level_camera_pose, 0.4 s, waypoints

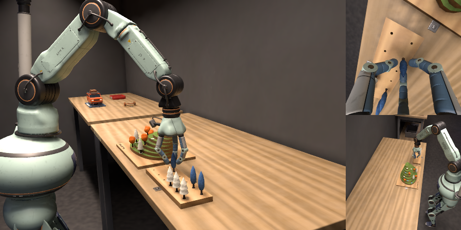R -12 347 1008, 0 100 0, 94 0 33, 29, tips 0 -23 146, 19 11 146, -19 11 146. Base. Camera 397, -1 19 98, 100 4 0
R497587502500600500594500533029t500500500i500500500m500500500 B500500500

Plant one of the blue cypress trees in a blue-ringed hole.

R497587502500600500594500533007t500511500i491494500m510494500
